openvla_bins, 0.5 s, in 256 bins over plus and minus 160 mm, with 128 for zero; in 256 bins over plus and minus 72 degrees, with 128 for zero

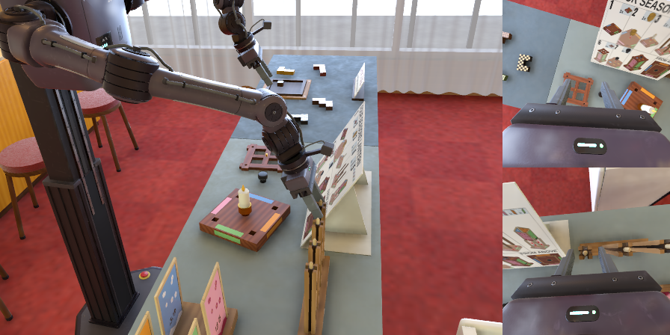R 161 94 1107, 46 79 40, -21 54 -82, 46. L 55 -289 1490, 55 71 43, -3 54 -84, 58. Base. Camera 1694, -6 -84 -54

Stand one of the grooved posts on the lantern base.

138 145 136 128 128 128 106 128 128 128 128 128 128 133 128 128 128
